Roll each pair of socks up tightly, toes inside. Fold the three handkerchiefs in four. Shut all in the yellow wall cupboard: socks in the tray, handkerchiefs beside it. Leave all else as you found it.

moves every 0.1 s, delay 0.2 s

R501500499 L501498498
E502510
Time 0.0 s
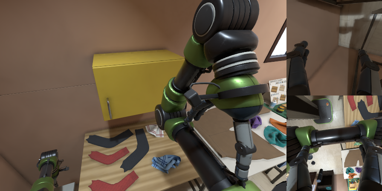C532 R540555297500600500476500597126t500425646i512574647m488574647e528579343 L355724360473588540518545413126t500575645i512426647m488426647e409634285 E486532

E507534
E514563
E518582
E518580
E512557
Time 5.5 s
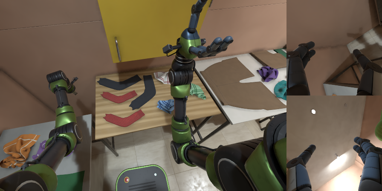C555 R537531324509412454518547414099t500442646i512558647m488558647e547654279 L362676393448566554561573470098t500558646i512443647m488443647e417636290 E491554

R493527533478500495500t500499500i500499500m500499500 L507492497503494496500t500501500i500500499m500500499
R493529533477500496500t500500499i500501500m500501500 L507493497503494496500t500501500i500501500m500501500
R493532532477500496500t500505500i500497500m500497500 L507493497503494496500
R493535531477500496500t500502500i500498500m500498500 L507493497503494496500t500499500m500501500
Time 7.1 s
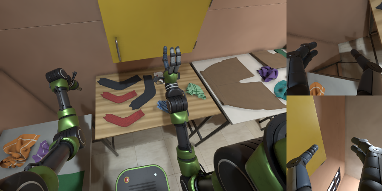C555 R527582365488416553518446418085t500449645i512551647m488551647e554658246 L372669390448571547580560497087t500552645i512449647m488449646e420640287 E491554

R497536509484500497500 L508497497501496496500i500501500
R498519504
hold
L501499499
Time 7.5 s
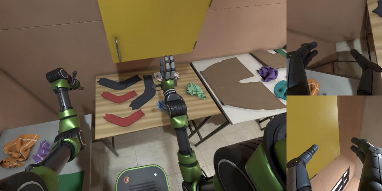C555 R525599370484431571515427433085t500449645i512550647m488550647e555658241 L375668389449573545583556502085t500551645i512449646m488449646e421640286 E491554

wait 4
R502499498 L501498498
hold
hold
hold
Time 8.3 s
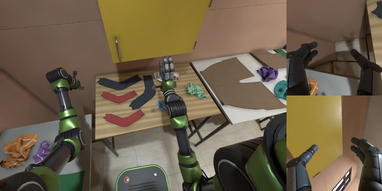C555 R525600370484434573515425435085t500448645i512550647m488550647e555658241 L376667389450574545583555503085t500551645i512450646m488449646e422641286 E491554

hold
R499515504493500499500t500501500i500499500m500499500 L504498498500499498500t500499500i500501500m500501500
R497531509486500498500i500499500m500499500 L508497496501497497500
R496544513480499499500t500505500i500497500m500497500 L511496495501495495500t500495500i500504500m500504500
R497548512478499501500t500502500i500498500m500498500 L513496494501495495500t500498500i500502500m500503500
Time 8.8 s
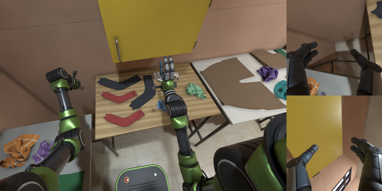C555 R525601370484435574515424436085t500448645i512550647m488550647e555658240 L376667388450574545584555504085t500551645i512450646m488450646e422641286 E491554

R499548510477500503500t500505500i500496500m500496500 L513496494500495494500t500495500i500504500m500505500
R500548508477500505500t500501500i500499500m500499500 L514497494500495494500t500499500i500501500m500501500
R501547507478501507500 L514497494500495494500
R501544505478502508500i500499500m500499500 L514498494500495494500i500501500m500500501
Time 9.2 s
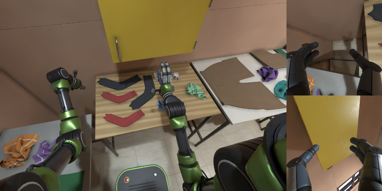C555 R524617375483454587515412456079t500452645i512548647m488548647e555658240 L380666387452576543586550509078t500548645i512452646m488453646e423642285 E491554

R502539503479503509500 L514497493500495494500
R502533501479503510500t500501500 L515497493500495493500t500499500m500501500
R503528500480504511500 L515498493500495493500t500495500i500503500m500504500
R503525499480505511500 L515498493500496493500t500498500i500502500m500502499
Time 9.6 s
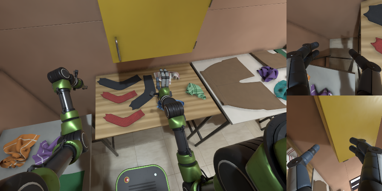C555 R524632378488475596523405479077t500453645i512547647m488547647e555658241 L384666385455580540589544514077t500547645i512454646m488453647e424642284 E491554

R503523499481506511500t500504500i500497500m500497500 L515499493499496494500t500496500i500504500m500502500
R503523498481506512500t500501500i500498500m500498500 L516499492499496494500t500499500i500501500
R503522497481507512500t500505500i500497500m500497500 L516500492499496494500t500501500
R503521496482508512500t500501500i500499500m500499500 L516500492499496494500t500501500i500501500m500501500
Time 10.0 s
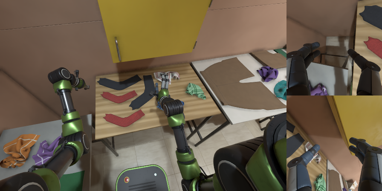C555 R525642378495497600534406499075t500454645i512546647m488546647e554658244 L389665383459583538591537518071t500544645i512456646m488456646e425643283 E491554

R502520495482509512500i500499500m500499500 L516500492498496493500
R501520494483509512500t500501500 L517500492498496493500t500499500
R501518494483510513500t500499500i500499500m500499500 L517500492498496493500t500495500i500503500m500503500
R501517493483510513500t500501500i500499500m500499500 L517501491498496494500t500498500i500502500m500502500
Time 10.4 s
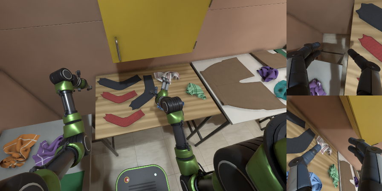C555 R526650377502517598547413514070t500457645i512544647m488544647e553659247 L394666380463586535593531522070t500544645i512457646m488457647e426645282 E491554

R501517493483511512500t500504500i500497500m500497500 L517501491498496494500t500496500i500504500m500503500
R500516493484511512500t500501500 L517501491497496494500t500499500i500501500m500501500
R499515493484511512500t500504500i500497500m500497500 L516501491497496493500t500501500m500501500
R498514492484512512500t500501500i500499500m500499500 L516502491497496493500t500501500i500501500m500501500
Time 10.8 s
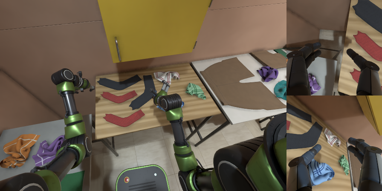C555 R527657375509537593561425524068t500458645i512543647m488543647e552659251 L400666378468590531594524526065t500541645i512459646m488459647e427645280 E491554

R498513492484512512500t500499500i500499500m500499500 L516502490497497494500
R497512492485513511500t500501500 L517502490497497494500i500501500
R497511492485513511500t500499500i500499500m500499500 L518502490496497494500t500496500i500503500m500503500
R495510492485513511500t500501500 L518503490496497494500t500498500i500501500m500502500
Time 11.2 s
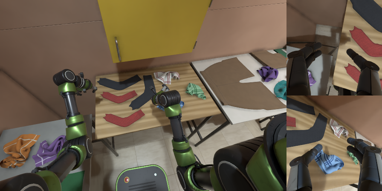C555 R526662372515554583574439527064t500460645i512541647m488541647e551659256 L405667375474593527594518529064t500541645i512461646m488460647e428646279 E491554

R494510492485513511500t500504500i500497500m500497500 L517503490496497494500t500495500i500504500m500504500
R493509493485514511500t500501500 L517503489496497494500t500499500i500501500m500501500
R493509493485514511500t500504500i500496500m500496500 L516503489496497494500m500501500
R492507493485514511500t500501500i500499500m500499500 L516503489496497494500m500501500
